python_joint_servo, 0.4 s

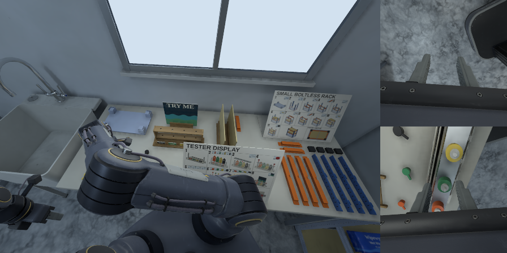R joints -70 74 -51 76 39 63 120, 438 145 172, 0 1 -100, -98 20 0, 42. L joints 44 12 12 120 -30 41 -42, 314 399 175, 0 0 -100, -52 -85 0, 44. Torso joints 591. Base. Head -25 52. Camera 40 -29 798, 56 -26 -79, -42 -91 0
right.servo_j([-1.217, 1.286, -0.888, 1.328, 0.678, 1.103, 2.092])
right.gripper.move(0.042)
left.servo_j([0.760, 0.214, 0.207, 2.095, -0.528, 0.716, -0.728])
left.gripper.move(0.044)
torso.move(0.591)
base.move(0.000, 0.000, 0.000)
head.move(-0.435, 0.909)

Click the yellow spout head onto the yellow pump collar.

right.servo_j([-1.227, 1.006, -0.895, 1.539, 0.483, 1.102, 1.626])
left.servo_j([0.625, 0.474, 0.211, 1.896, -0.641, 0.732, -0.645])
left.gripper.move(0.045)
head.move(-0.433, 0.909)
